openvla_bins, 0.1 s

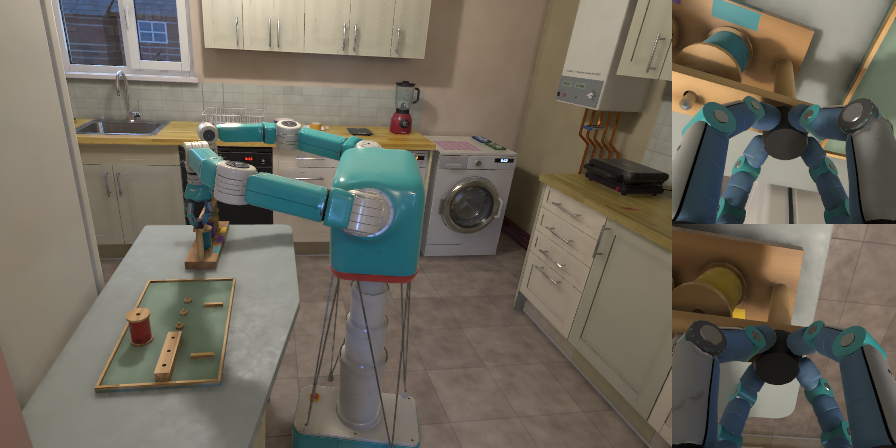R -464 -125 1602, -4 92 39, 52 -32 80, 21, tips 0 -16 121, 12 0 120, 0 18 123, -25 0 124. L -423 -10 1336, -6 92 38, 93 19 -30, 21, tips 0 13 120, 13 0 121, 0 -21 124, -23 0 124. Base. Camera 703, 5 -92 -39

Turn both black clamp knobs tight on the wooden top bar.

128 128 128 127 148 137 9 128 128 128 128 128 128 128 127 127 128 128 128 128 128 128 126 148 136 9 128 128 128 129 127 129 127 128 128 128 128 128 128 128 128
